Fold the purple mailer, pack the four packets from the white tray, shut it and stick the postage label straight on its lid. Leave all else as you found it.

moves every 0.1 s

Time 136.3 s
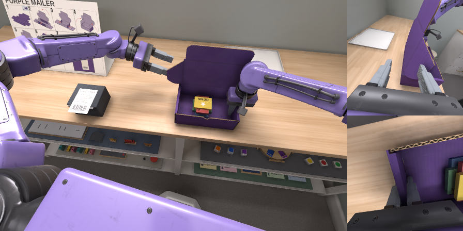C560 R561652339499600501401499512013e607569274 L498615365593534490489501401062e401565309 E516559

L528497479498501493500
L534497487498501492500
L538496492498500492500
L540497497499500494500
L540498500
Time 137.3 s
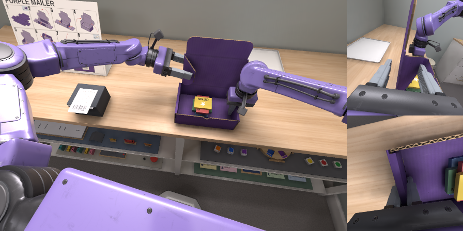C560 R561652339500600501401500513013e607569274 L517613361596524488488500401062e407569314 E516559

R501505500 L502501504502503499460
R501502499 L502501506505506499460
L502501506505506499460
L502501504503504500477
hold
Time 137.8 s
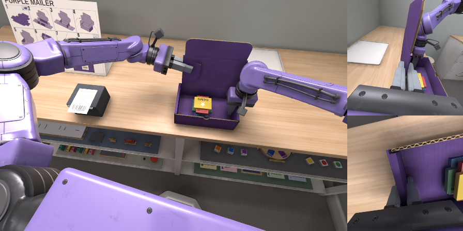C560 R561652338500600501401500513013e607568273 L517613362596524484482505402008e410569315 E516559

hold
hold
hold
hold
hold
R500500500500500500500
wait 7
R500500500500500500510
R500500500500500500509
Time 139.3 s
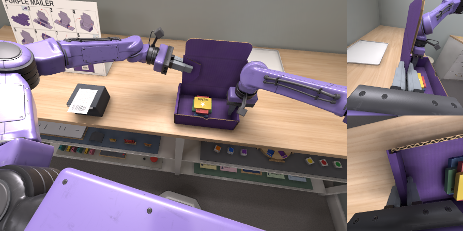C560 R561652338500600501401500513013e606568273 L517613362596524483482505402008e410570315 E516559

hold
hold
R501496500
R500478501499500500500
R501459503
R502443504499499501500e502475493
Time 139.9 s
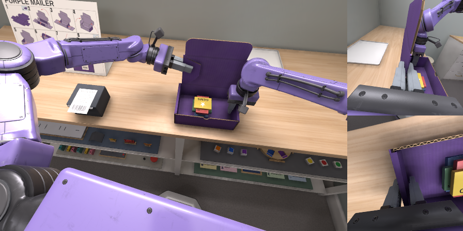C560 R561647338500600501401500513022e606565273 L517613362596524483482505402008e410570315 E516559

R507438505500499503500e507478489
R521445508501499509500
R537456511502499516500
R550467513502499521500
R556473516502500523500
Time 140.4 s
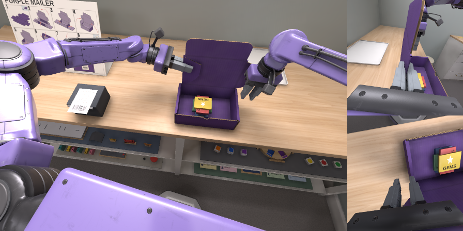C560 R570628342487599502402487512022e613561266 L517613362596524483482505402008e410570315 E516559

R552476525503500523500
R543476536503500521500e497517507
R528478549502500517500
R510478554502500514500
R484479546502500510500
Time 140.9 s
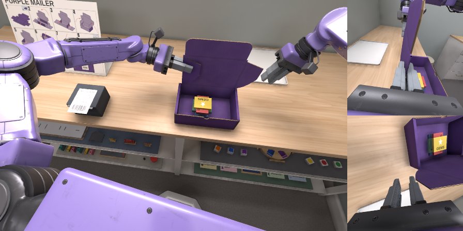C560 R584619353463593504408463511022e610566270 L517613362596524484482505402008e410570315 E516559

R464480530502500508500
R464485505501500507500
R474490484502500507500e521498482
R484496469503500508500e538501466
R487499464506500509500e544505458
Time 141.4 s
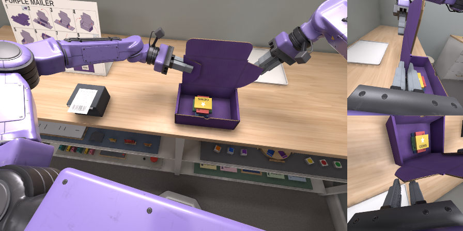C560 R575613358452588506413452510022e609566271 L517613362596524483482505402008e410569315 E516559

R482500464507500510500 L500501500501499500500
R474500467507499511500 L500501501501498500500
R468501471505499512500 L500501502502497500500
R467502476503499512500 L500501502
R475502484 L500501502
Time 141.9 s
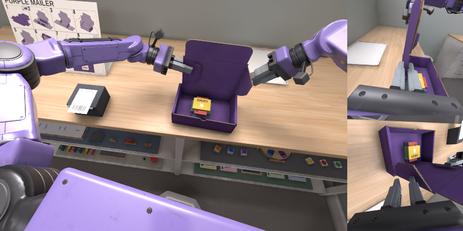C560 R566614346441579513420440505021e621569258 L517613361595524481479506402010e410570315 E516559

R485501491500499506500
hold
hold
hold
hold
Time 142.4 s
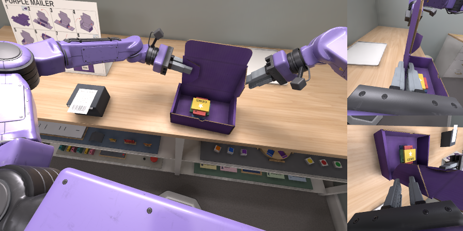C560 R563614344437576514423436505021e622569256 L516613361595524481479507402010e410570315 E516559

R491507493500499502479 L501503495511496499500
R486513486500499504500 L500505486521496498500
R485520480 L499507479531496496500
R491524479500499502500e509513486 L498510475535497496500
R495528481 L498513476536498496500
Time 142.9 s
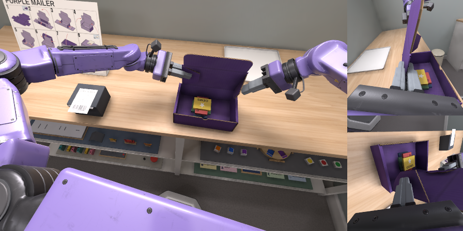C560 R560619339434574514426433504000e624571254 L516615355596525491482536409009e403571312 E516559

R497530483 L498515477536498495500
R497531485 L498518478536499495500
R497530487 L498519480534499495500
R498523492 L498515486525500496500
L499509492
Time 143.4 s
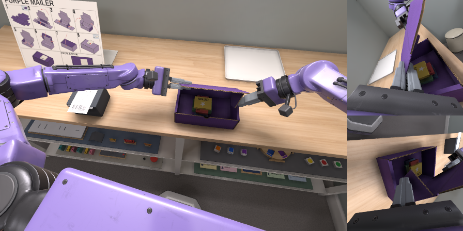C560 R559628333434574513426433504000e626575249 L515621347598522502485572432008e395578305 E516559

hold
hold
hold
hold
R512487494495500491500 L500507495511500498500
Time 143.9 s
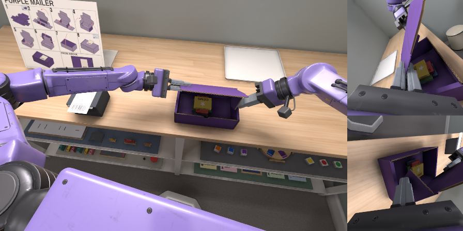C560 R559630333434574513426433504000e626576249 L515621346598522503485574435008e394579304 E516559

R523472488490501482500 L499513491519500496500
R520455481490501476500e498464499 L499514490520500497500
R508448477492501475500 L499510493514500498500
R491450477495500476500 L499505496
R477456479497500478500 L500503498503500499500
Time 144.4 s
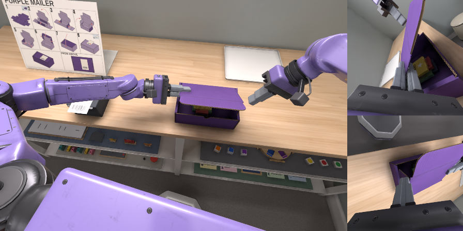C560 R562614326458591505410457510000e625564249 L515625344598518506487586450008e392585302 E516559

R461469485497500482500
R449482490498500486500 L500501499501500499500
R441493495498500489500e469476535 L500501499501500499500
R438499497499500491500e465480537
R436503499499500493500e462484538 L500501499501500499500
